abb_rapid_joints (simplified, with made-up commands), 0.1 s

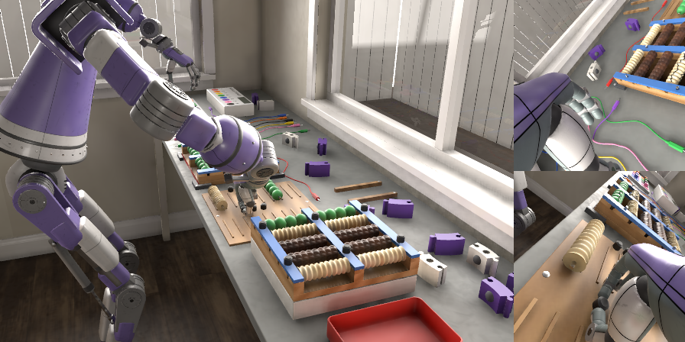R joints 61 64 -75 86 117 -48 -94, 380 -270 -3, 3 4 -100, 2 100 4, 5, tips 18 32 106, 18 60 108, 7 45 63, -10 43 56. L joints 58 107 -63 126 96 -25 -14, 350 358 196, 0 0 -100, -86 51 0, 61, tips 15 -9 124, 21 -85 125, 4 -85 125, -12 -85 122. Torso joints 468. Base. Camera 35 -1387 611, 30 87 -39, 95 -32 -1
T_ROB_R: MoveAbsJ [61.2,64.1,-75.5,86.4,117.2,-48.2,-94.0], v10, fine, tool0;
T_ROB_R: g_MoveTo 5.3;
T_ROB_R: Set_thumb [17.8,32.4,106.4];
T_ROB_R: Set_index [18.3,60.1,108.2];
T_ROB_R: Set_middle [6.6,45.2,62.9];
T_ROB_R: Set_ring [-9.8,43.0,55.9];
T_ROB_L: MoveAbsJ [58.1,106.8,-63.4,126.0,95.5,-24.9,-14.0], v10, fine, tool0;
T_ROB_L: g_MoveTo 60.5;
T_ROB_L: Set_thumb [15.3,-9.2,124.1];
T_ROB_L: Set_index [20.6,-84.7,125.2];
T_ROB_L: Set_middle [4.1,-84.7,125.5];
T_ROB_L: Set_ring [-12.3,-85.0,121.6];
Set_torso [467.8];
Set_base [0.0,0.0,0.0];

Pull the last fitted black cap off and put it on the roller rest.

T_ROB_R: MoveAbsJ [61.0,64.3,-75.5,86.7,117.2,-48.1,-94.0], v20, fine, tool0;
T_ROB_R: g_MoveTo 8.7;
T_ROB_R: Set_thumb [17.8,29.4,106.3];
T_ROB_R: Set_index [18.3,62.0,107.7];
T_ROB_R: Set_middle [6.6,44.4,62.5];
T_ROB_R: Set_ring [-9.8,42.6,56.2];
T_ROB_L: g_MoveTo 60.9;
T_ROB_L: Set_thumb [15.3,-8.7,124.1];
T_ROB_L: Set_index [20.6,-85.0,125.4];
T_ROB_L: Set_middle [4.0,-85.4,124.9];
T_ROB_L: Set_ring [-12.4,-84.3,122.1];
Set_base [0.2,-0.1,0.0];
